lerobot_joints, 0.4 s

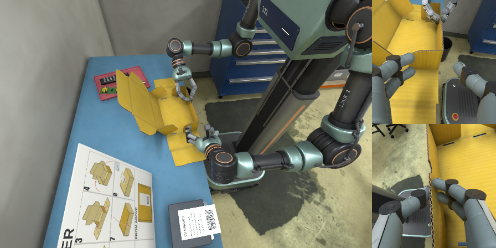R joints -2 -1 97 50 -104 12, 360 -56 57, -19 75 -63, 97 5 -24, 0, tips 0 -7 144, 12 5 145, -12 10 146. L joints -13 21 99 84 -82 2, 358 135 76, 6 -89 -45, -100 -9 4, 56, tips 0 37 145, 12 -36 146, -12 -36 147. Torso joints 783. Base. Camera 516 517 662, -15 -57 -81, -98 18 6
{"right_j1.pos": -2.2, "right_j2.pos": -1.0, "right_j3.pos": 96.5, "right_j4.pos": 49.9, "right_j5.pos": -104.0, "right_j6.pos": 12.2, "right_grip.pos": 0, "right_thumb_x.pos": 0.0, "right_thumb_y.pos": -7.4, "right_thumb_z.pos": 143.9, "right_index_x.pos": 11.5, "right_index_y.pos": 5.2, "right_index_z.pos": 145.4, "right_middle_x.pos": -11.5, "right_middle_y.pos": 9.9, "right_middle_z.pos": 145.7, "left_j1.pos": -13.2, "left_j2.pos": 20.7, "left_j3.pos": 99.5, "left_j4.pos": 83.8, "left_j5.pos": -81.7, "left_j6.pos": 2.0, "left_grip.pos": 44, "left_thumb_x.pos": 0.0, "left_thumb_y.pos": 37.2, "left_thumb_z.pos": 145.4, "left_index_x.pos": 11.5, "left_index_y.pos": -35.5, "left_index_z.pos": 146.4, "left_middle_x.pos": -11.5, "left_middle_y.pos": -35.5, "left_middle_z.pos": 146.7, "t1.pos": 783.1, "forward.pos": 0.0, "left.pos": 0.0, "turn_left.pos": 0.0}

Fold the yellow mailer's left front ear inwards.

{"right_j1.pos": -7.4, "right_j2.pos": -2.0, "right_j3.pos": 101.4, "right_j4.pos": 48.9, "right_j5.pos": -104.6, "right_j6.pos": 10.6, "right_grip.pos": 0, "right_thumb_x.pos": 0.0, "right_thumb_y.pos": 14.6, "right_thumb_z.pos": 130.6, "right_index_x.pos": 11.5, "right_index_y.pos": -3.6, "right_index_z.pos": 141.5, "right_middle_x.pos": -11.5, "right_middle_y.pos": -8.3, "right_middle_z.pos": 137.6, "left_j1.pos": -2.3, "left_j2.pos": 19.7, "left_j3.pos": 81.3, "left_j4.pos": 98.9, "left_j5.pos": -90.7, "left_j6.pos": -12.1, "left_grip.pos": 46, "left_thumb_x.pos": 0.0, "left_thumb_y.pos": 38.4, "left_thumb_z.pos": 145.4, "left_index_x.pos": 11.5, "left_index_y.pos": -37.0, "left_index_z.pos": 146.3, "left_middle_x.pos": -11.5, "left_middle_y.pos": -37.0, "left_middle_z.pos": 146.7, "t1.pos": 783.3, "forward.pos": 0.0, "left.pos": -0.1, "turn_left.pos": 0.0}
